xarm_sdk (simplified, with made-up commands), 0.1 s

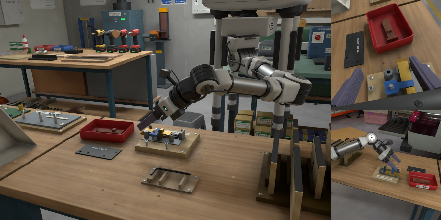R 818 -124 83, 10 -78 -62, -99 -13 0, 81. Base. Camera 1494 338 404, -81 -48 -33, -50 87 -4
arm.set_servo_cartesian([817.6, -123.8, 83.2, 179.6, -51.4, -82.5])
arm.set_gripper_position(624)
base.move(0.0, 0.0, 0.0)

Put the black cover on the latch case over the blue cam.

arm.set_servo_cartesian([854.9, -162.7, 82.4, 179.7, -51.4, -82.5])
arm.set_gripper_position(631)
base.move(0.0, -0.2, 0.0)
